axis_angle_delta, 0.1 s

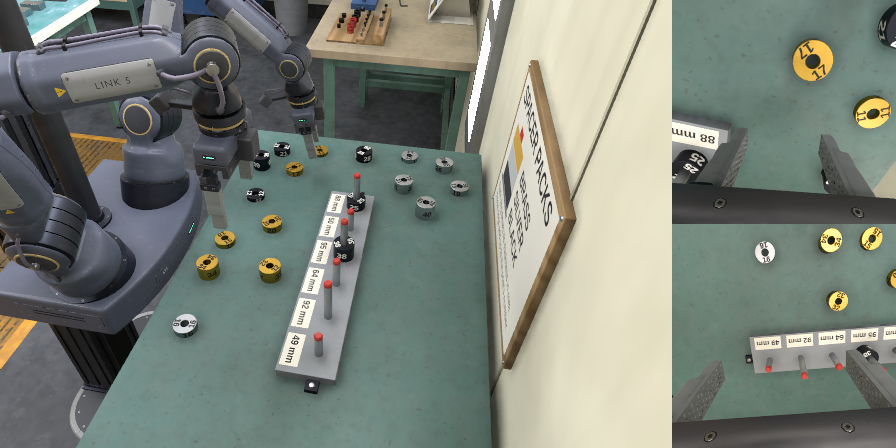R 409 -177 1180, 0 0 -100, 0 100 0, 110. L 418 311 953, 17 2 -98, -15 99 -1, 64. Base. Camera 670 -739 1666, -13 73 -67, 98 19 1

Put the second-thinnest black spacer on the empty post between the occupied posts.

right position: 0.0 0.0 0.0
left position: -4.0 3.5 -1.5; rotation: -0.11 0.99 0.11 4.0
